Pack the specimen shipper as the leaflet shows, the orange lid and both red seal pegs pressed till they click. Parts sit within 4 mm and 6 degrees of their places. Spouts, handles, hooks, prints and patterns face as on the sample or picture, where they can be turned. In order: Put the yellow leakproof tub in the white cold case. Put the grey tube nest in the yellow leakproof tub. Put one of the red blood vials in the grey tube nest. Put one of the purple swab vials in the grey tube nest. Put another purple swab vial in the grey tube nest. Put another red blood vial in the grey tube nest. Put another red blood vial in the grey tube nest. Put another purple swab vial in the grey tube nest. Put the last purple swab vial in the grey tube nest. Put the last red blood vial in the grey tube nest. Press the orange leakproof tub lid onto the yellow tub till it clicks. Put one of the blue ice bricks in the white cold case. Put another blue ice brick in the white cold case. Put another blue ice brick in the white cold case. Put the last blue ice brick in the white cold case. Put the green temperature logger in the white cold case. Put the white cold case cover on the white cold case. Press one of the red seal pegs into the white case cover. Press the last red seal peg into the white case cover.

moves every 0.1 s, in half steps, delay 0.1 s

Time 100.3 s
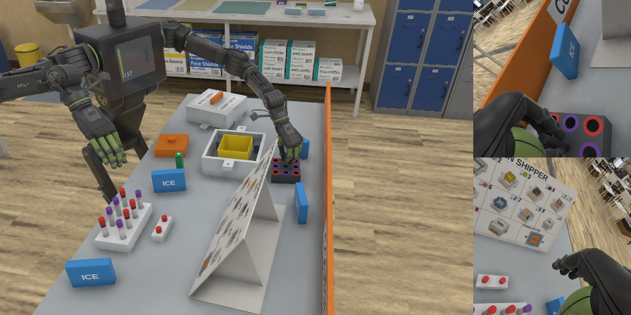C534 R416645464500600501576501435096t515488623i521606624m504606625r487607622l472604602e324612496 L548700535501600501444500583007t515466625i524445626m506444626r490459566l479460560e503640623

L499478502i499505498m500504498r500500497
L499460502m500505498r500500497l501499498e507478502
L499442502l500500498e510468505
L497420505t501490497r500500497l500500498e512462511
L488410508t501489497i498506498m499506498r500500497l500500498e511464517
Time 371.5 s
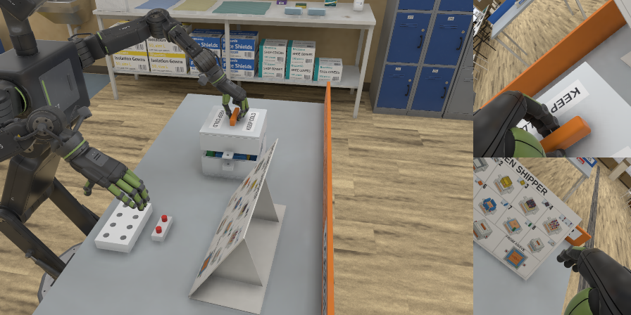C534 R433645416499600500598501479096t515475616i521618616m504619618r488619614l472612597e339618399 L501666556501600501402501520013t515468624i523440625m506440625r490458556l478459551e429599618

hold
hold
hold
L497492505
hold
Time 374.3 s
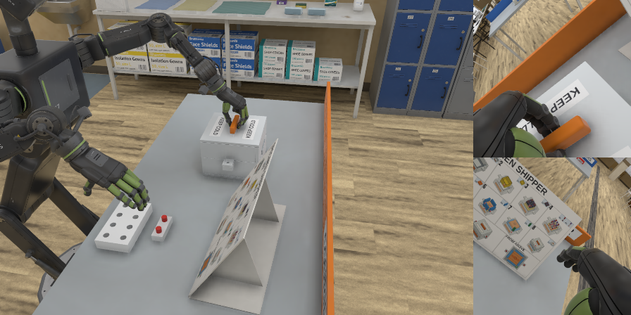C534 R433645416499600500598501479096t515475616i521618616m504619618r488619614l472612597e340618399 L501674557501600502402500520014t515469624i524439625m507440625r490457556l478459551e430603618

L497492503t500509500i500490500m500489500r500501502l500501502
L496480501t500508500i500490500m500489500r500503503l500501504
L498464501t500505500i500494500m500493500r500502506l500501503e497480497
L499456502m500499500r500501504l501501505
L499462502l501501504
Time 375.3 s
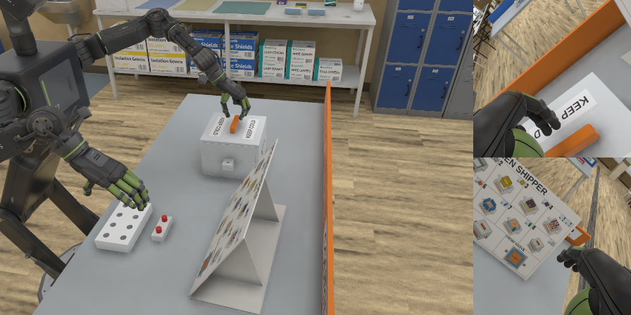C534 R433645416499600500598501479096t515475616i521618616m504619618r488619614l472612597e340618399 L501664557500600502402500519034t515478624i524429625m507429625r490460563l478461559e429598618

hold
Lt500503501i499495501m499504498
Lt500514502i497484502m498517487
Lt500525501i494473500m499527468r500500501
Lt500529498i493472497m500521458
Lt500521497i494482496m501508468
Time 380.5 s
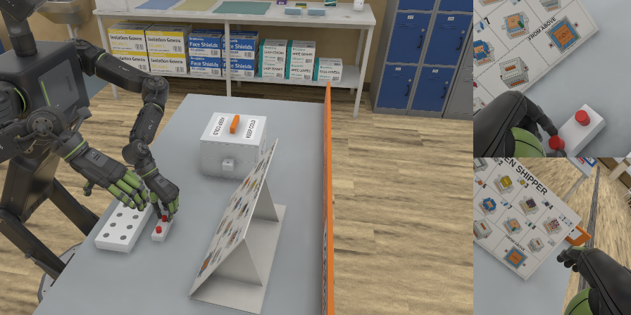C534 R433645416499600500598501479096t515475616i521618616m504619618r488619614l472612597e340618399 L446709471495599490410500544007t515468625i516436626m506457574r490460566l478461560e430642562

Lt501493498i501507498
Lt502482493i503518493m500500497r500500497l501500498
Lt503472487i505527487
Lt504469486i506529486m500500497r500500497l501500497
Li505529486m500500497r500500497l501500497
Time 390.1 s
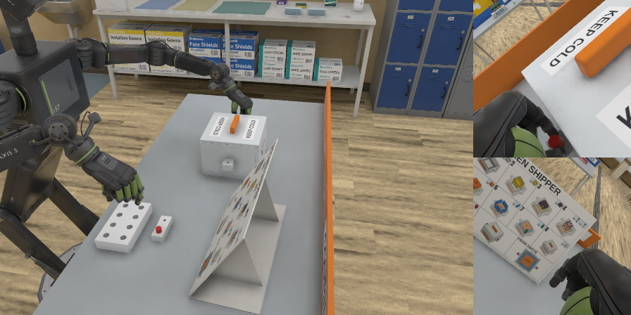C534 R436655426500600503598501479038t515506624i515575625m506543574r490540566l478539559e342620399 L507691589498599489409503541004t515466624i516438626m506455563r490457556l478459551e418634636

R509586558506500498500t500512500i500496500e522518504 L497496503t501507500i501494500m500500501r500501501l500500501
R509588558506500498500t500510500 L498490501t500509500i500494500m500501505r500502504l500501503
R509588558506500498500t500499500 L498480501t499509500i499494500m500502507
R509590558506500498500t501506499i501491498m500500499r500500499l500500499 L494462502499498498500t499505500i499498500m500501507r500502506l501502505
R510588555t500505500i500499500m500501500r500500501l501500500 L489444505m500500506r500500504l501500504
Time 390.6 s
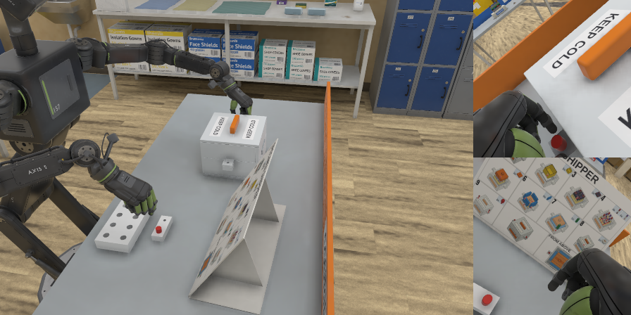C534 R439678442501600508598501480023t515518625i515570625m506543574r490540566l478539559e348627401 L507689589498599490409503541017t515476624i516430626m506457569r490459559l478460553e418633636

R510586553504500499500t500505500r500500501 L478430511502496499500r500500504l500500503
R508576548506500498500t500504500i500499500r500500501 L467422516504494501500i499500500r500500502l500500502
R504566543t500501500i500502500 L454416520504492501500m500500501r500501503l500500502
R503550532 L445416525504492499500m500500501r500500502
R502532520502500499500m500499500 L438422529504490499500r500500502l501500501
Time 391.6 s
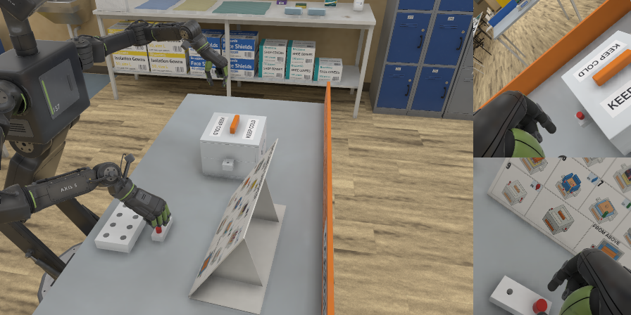C534 R442703457502599512598501480017t515524624i516570625m506543574r490540566l479539559e358642406 L481651602501600497403501526019t515477624i515430626m507457574r490460566l479461560e400619654

L447458526504492501500
L460472518504494501500
L472486512502496501500
L483496507
L492500502501498502500
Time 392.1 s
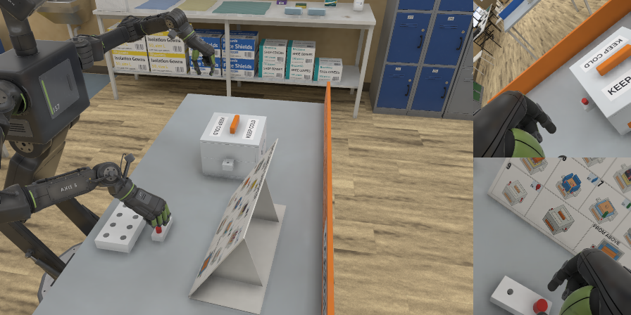C534 R442703457502599512598501480017t515524624i516570625m506543574r490540566l479539559e359642406 L470643608501600500402501520019t515477624i515430626m507457574r490460566l479461560e390616659

hold
hold
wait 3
R497498497 L497498497
hold
hold
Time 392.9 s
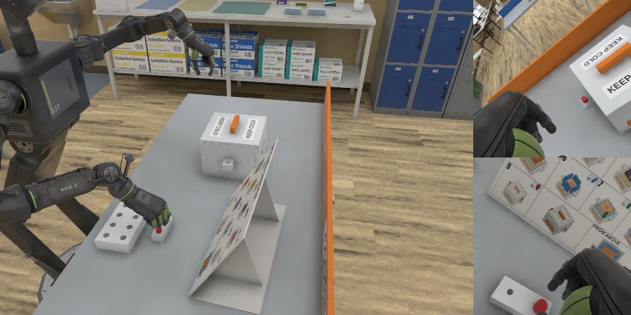C534 R441703457502599512598501480017t515524624i516570625m506543574r490540566l479539559e358642406 L470644608500600500402500519019t515477624i515430626m507457574r490460566l479461560e390616659

hold
R498510501
R498520499
R496526499
R498524499499500498500t500505500i500496500e502504501
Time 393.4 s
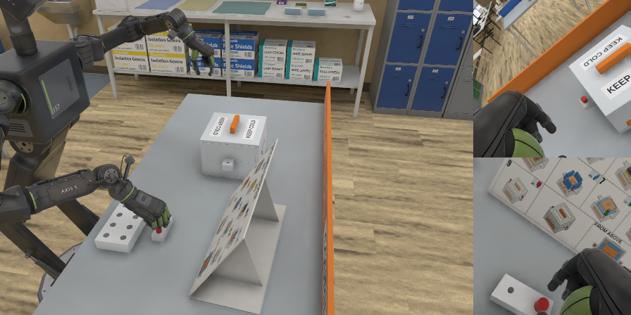C534 R441705457502599513598501480017t515525624i516570625m506543574r490540566l479539559e358643407 L470644607500600501402500519019t515477624i515430626m507457574r490460566l479461560e390616659

R498518501
Rt500505500
R498502501t500504500i500496500
Rt500504500i500496500
Rt500504500i500496500
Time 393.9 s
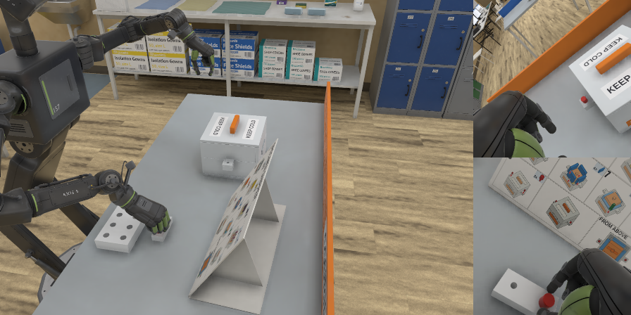C534 R441709457502599512598500480009t515530624i516565625m506543574r490540566l479539559e359644407 L470644607500600501402500519019t515477624i515430626m507457574r490460566l479461560e390617659

Rt500504500i500496500
Rt500504499i500496499r500500499
Rt501515495i502485495m500500498r500500497l500501498
Rt502526489i504475489m500500497l500500497
Rt503529487i505472487m500500497r500500497
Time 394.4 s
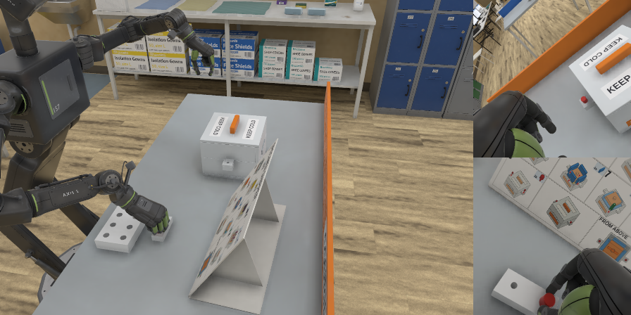C534 R441709457502599512598500480004t516534624i515562625m506543574r490540565l479539559e359644407 L470644607500600501402500519019t515477624i515430626m507457574r490460566l479461560e390617659

R498496499t503528487i503471486m500500497r500500497l501500498
R498490499t506523491i498476489m500500497r500500497l501501498
R499480498t509519493i501478491m500500497r500500497l501501498
R499464498t509517494i501482493m500500497r500500497l500500498 L498498499
R499450502t508512496i498487495m500500497l500500498
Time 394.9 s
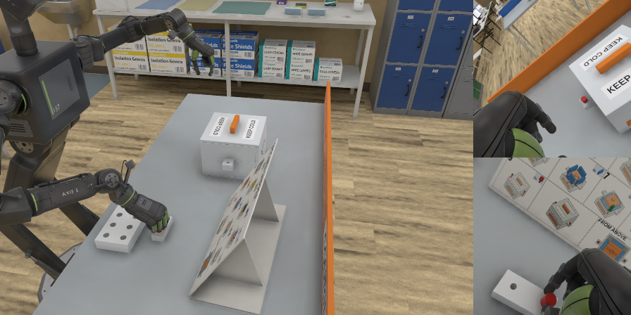C534 R441708457502599512598500480001t512535624i520560625m506543569r490540561l479540555e359643407 L470644607500600500402500519019t515477624i515430626m507457574r490460566l479461560e390617659

R508436512500498500500m500500497r500501497l500500498
R518428526500496500500t503513496i500488496m500500497l500501498
R535428546502496499500m500501498
R547434561502494499500
R554446569500492500500t499514495m500501499r499501499l500501499
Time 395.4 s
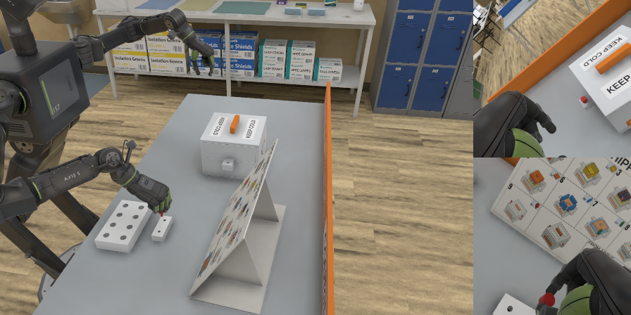C534 R446691463502599513598500482003t519534624i516561625m507544564r490541557l479541552e364639407 L470644607500600501402500519019t515477624i515430626m507457574r490460566l479461560e390617659

R558454575500492500500e585494546
R559460578500492500500t499515495i502486495m500501499r500501499
R558464577502494499500i502485495r500502499
R559466578501494498500t500516495
R559466578501492498500t500516494i503484494
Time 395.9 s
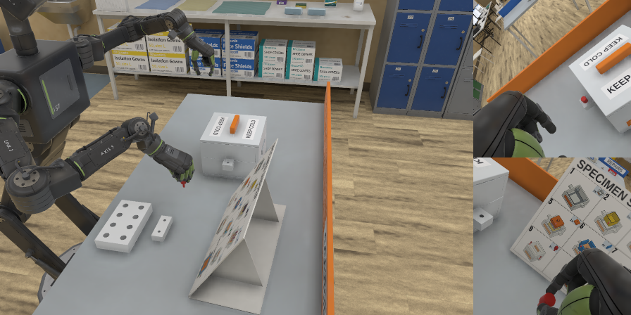C534 R462680483501599513599501489004t518534624i515561625m507545563r490542556l478542551e386639420 L470644607500600501402500519019t515477624i515430626m507457574r490460566l479461560e390616659

R558468577499492498500t500517494i503483494
R560470576501492498500t500518493i503482493e562482573
R561470578501492498500t500521492i503479492e559476578
R561474578502492499500t501524490i505476490e552478583
R561484580502492499500t501527488i505473488e548480592
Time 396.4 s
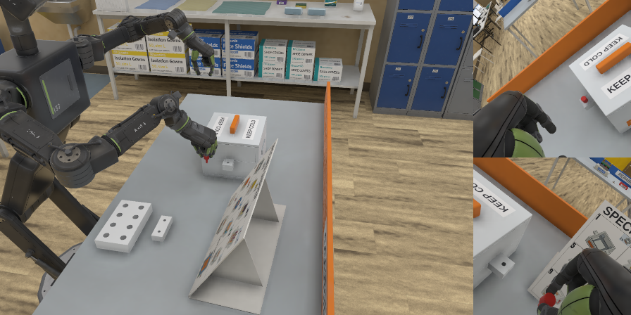C534 R479672504501599514600500496003t517535624i515561625m507545563r490543556l478542551e404635440 L470644608500600501402500519019t515477624i515430626m507457574r490460566l479461560e390616659

R559498578501494498500t502528487i506472487
R548528563501494498500
R534554544
R516564520
R503558503
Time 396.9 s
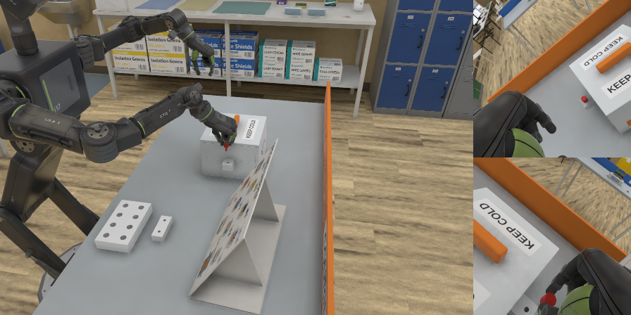C534 R493676523499599515600500502002t517536624i515561625m507545563r490543556l478542551e413634461 L470644608500600500402500519019t515477624i515430626m507457574r490460566l479461560e390616659

R496542495t501524490i505474489
R497524497t499516494i503481493
R498510499t499511497i502486496
hold
Rt501512496
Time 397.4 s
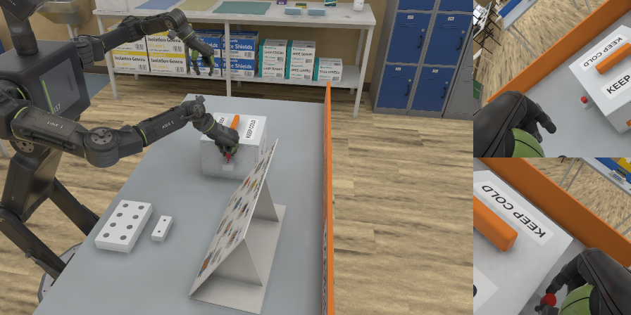C534 R494686523500599515600500502004t515535624i515561625m507545563r490543556l478542551e412639464 L470644607500600501402500519019t515477624i515430626m507457574r490460566l479461560e390616659

Ri502487495
R497498497
hold
hold
R497498497
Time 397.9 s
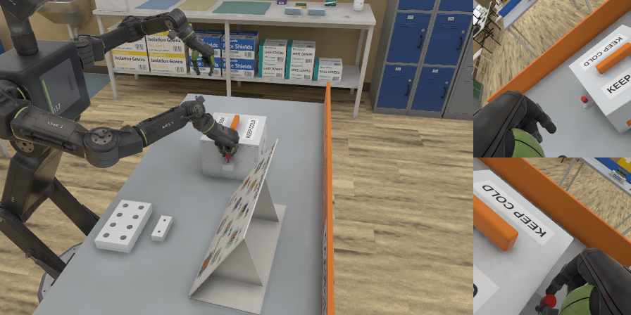C534 R494686523500599515600499502004t515534624i516561625m507545563r490543556l478542551e412639463 L470644607500600500402500519019t515477624i515430626m507457574r490460566l479461560e390616659

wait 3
R496498499498498501500
R496500501
R497500503498498499500
R497504503498500499500
R496508501498500501500
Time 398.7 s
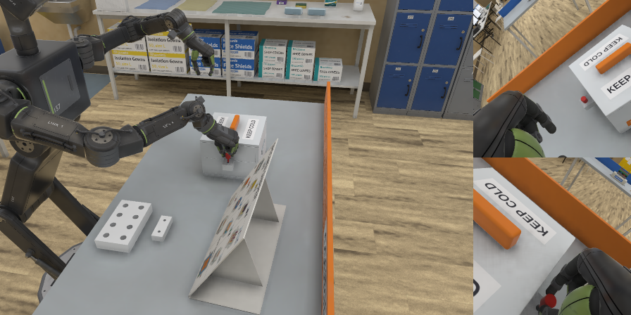C534 R494687524500599513600499503004t515534624i516561625m507545563r490543556l478542551e412639464 L470644607500600500402500519019t515477624i515430626m507457574r490460566l479461560e390616659

R498510499
R497510497t502514496i502488496
R497508497
hold
R497504497t503517494i503485494 L498498499
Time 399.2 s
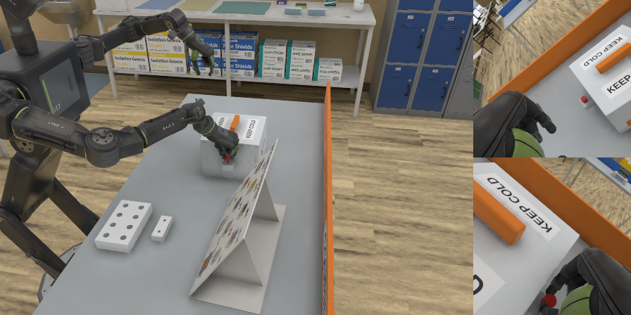C534 R494689524500599513600500503004t515534624i516561625m507545563r490543556l478542551e412640465 L470644607500600500402500519019t515477624i515430626m507457574r490460566l479461560e390616659

Rt503520493i503482493
Rt503523491i503479491
Rt503526489i504475489
R497506497t504529487i505473487
R497510497
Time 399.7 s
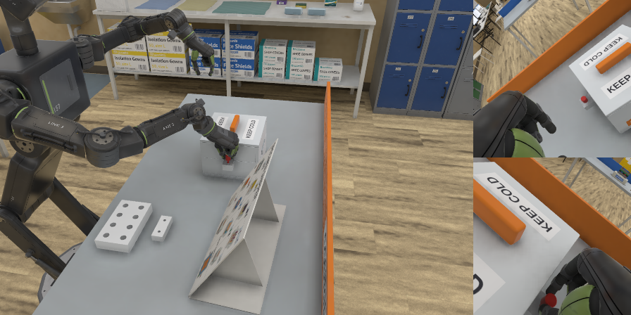C534 R494689524500599513600500503003t515535624i516561625m507545563r490543556l478542551e412640465 L470644608500600500402500519019t515477624i515430626m507457574r490460566l479461560e390616659

R496514495i505472487
R494518495
R496520495
R496518495
R494522493
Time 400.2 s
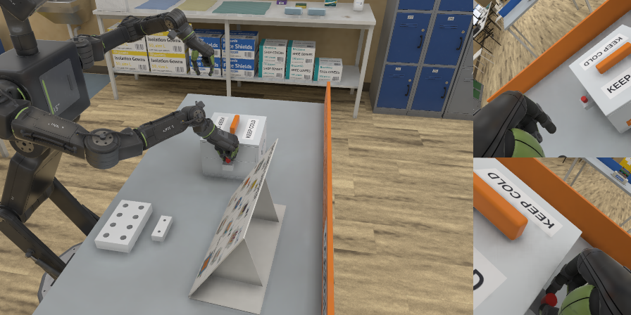C534 R494691524500599513600499504002t516535624i516561625m507545563r490543556l478542551e411641465 L470644608500600500402500519019t515477624i515430626m507457574r490460566l479461560e390616659

R494526493
R496528493
R496530493
hold
hold
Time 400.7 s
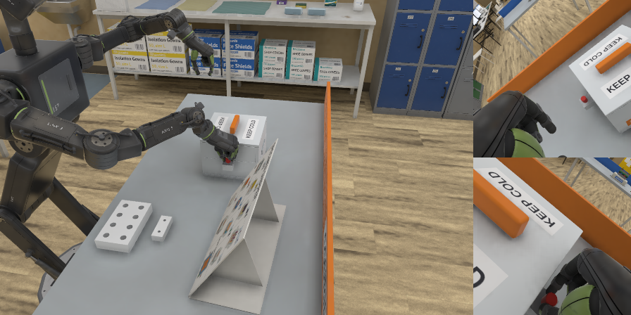C534 R494692524501599513600498504002t516536624i516561625m507545563r490543556l478542551e411642465 L470644608500600500402500519019t515477624i515430626m507457574r490460566l479461560e390616659

R495532491t503530486i506470486
R493536490t503532484i506468484
R493536490
R493534490
R495536489
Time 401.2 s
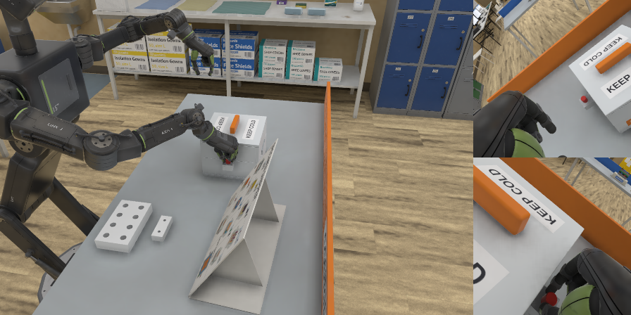C534 R493693524501599514600498504002t516536623i516561625m507545563r490543556l478542551e411643465 L470644608500600500402500519019t515477624i515430626m507457574r490460566l479461560e390616659

hold
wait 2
R495524491
R496516493499500502500e499498498
R497508497
R497500497500500500500t502525490i504475489
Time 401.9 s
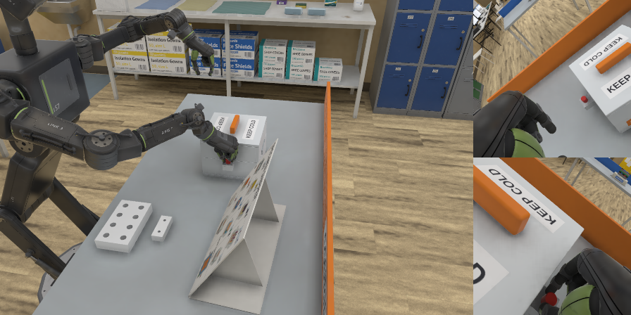C534 R493693524501599513600498504002t516536623i517561625m507545563r490543556l478542551e411642465 L470644608500600500402500519019t515477624i515430626m507457574r490460566l479461560e390616659

R495498497t501509497i501491497
Rt501499500i501501500
R497498497t501498499i501503500
R497496497t500496500i500505500
R498488499
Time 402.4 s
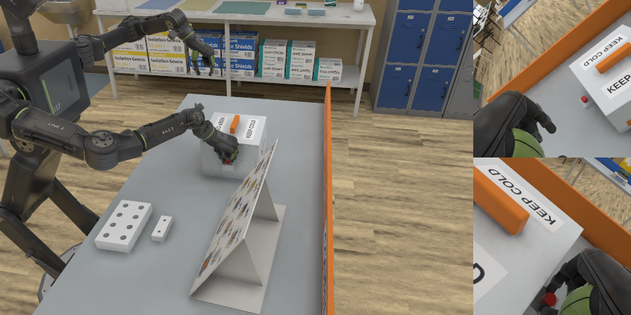C534 R493693524501599513600498504006t517533623i516564625m507545563r490543556l478542551e411642464 L470644608500600500402500519019t515477624i515430626m507457574r490460566l479461560e390616659

R498478499t499492500i500507500m500499502r500499502l500499501
R496460499t499480501i500518501m500499506r500498504l500499504
R496440499t499475501i499521501m500498507r500497505l500499503
R498418499i499516500m500499507r500499506l501499505
R494404495m500500506l500500503
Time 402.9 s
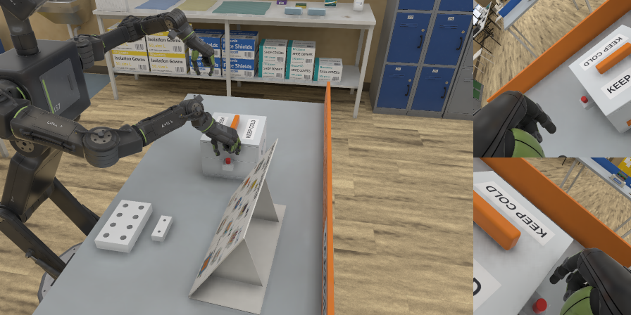C534 R493683524501599513600498504038t515511625i516585626m507543569r490540560l478540554e412638463 L470644608500600500402500519019t515477624i515430626m507457574r490460566l479461560e390616659

R476400484t500496500r500501503l500500503e508452477
R458406473i500501500r500500502e496456453
R439430458r500500502l500500501
R427456451l501500501
R429476452r500499501
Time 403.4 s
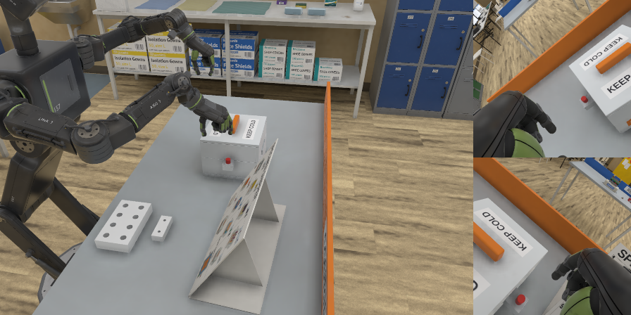C534 R484661517502599513600498504047t515504625i515589626m507544574r490541565l478540558e411628453 L470644608500600500402500519019t515477624i515430626m507457574r490460566l479461560e390616659

R440490461
R459500475l500499501
R476504484
R489504493
R495500497500500500500
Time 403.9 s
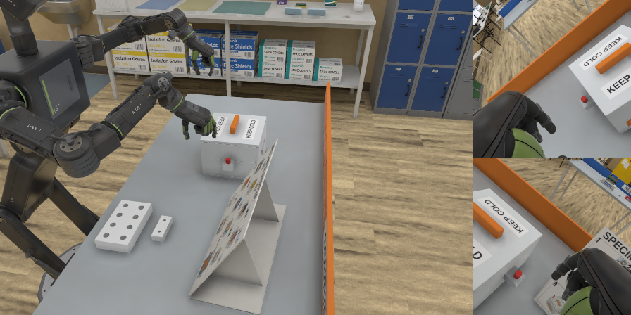C534 R473659510501599513600498504047t515504625i515589626m507544574r490540566l478539559e405629440 L470644608500600500402500519019t515477624i515430626m507457574r490460566l479461560e390616659

hold
hold
hold
hold
hold
